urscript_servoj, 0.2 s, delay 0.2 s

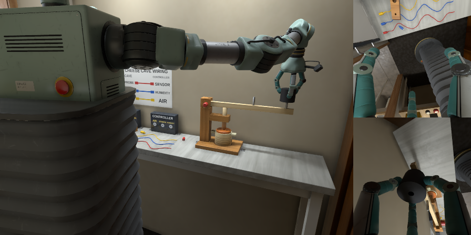R joints 76 65 -37 41 104 -125 -100, 473 -710 1144, 19 -1 -98, -37 92 -8, 50, tips 0 -32 146, 30 17 147, -27 17 147. L joints 105 34 -84 111 -116 123 -54, 432 133 1217, 0 0 -100, 0 -100 0, 142, tips 0 82 147, 71 -41 147, -71 -41 147. Torso joints 490. Base. Camera -507 -409 1296, 94 18 -28, 18 -98 -1
servoj([1.3291, 1.1302, -0.6528, 0.7217, 1.8082, -2.1862, -1.7393]) # right
rq_move(165) # right
set_thumb([0.000, -0.032, 0.146]) # right
set_index([0.030, 0.017, 0.147]) # right
set_middle([-0.027, 0.017, 0.147]) # right
servoj([1.8304, 0.6003, -1.4599, 1.9417, -2.0181, 2.1438, -0.9355]) # left
rq_move(0) # left
set_thumb([0.000, 0.082, 0.147]) # left
set_index([0.071, -0.041, 0.147]) # left
set_middle([-0.071, -0.041, 0.147]) # left
set_torso([0.490])
set_base([0.000, 0.000, 0.0000])

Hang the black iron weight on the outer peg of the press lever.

servoj([1.2652, 1.1284, -0.6418, 0.7225, 1.7869, -2.1104, -1.7796]) # right
rq_move(191) # right
set_thumb([0.000, -0.005, 0.134]) # right
set_index([-0.005, -0.002, 0.128]) # right
set_middle([0.004, -0.004, 0.127]) # right
servoj([1.8302, 0.6029, -1.4592, 1.9447, -2.0180, 2.1436, -0.9348]) # left
set_base([0.000, 0.000, -0.0002])
